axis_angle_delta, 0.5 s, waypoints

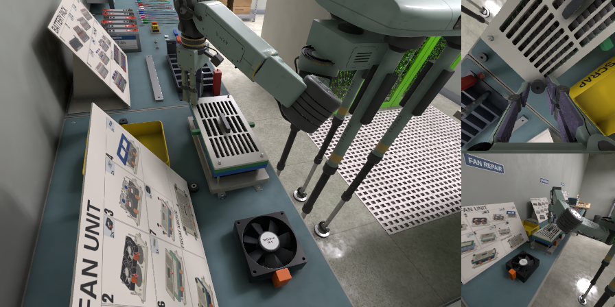R 632 -17 114, 0 -1 -100, 68 73 0, 32. Base. Camera 768 625 513, -29 -65 -70, -94 31 9

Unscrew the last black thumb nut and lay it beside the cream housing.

position: 0.0 -0.1 0.0; rotation: 0.00 0.00 1.00 56.3; gripper: 1.9
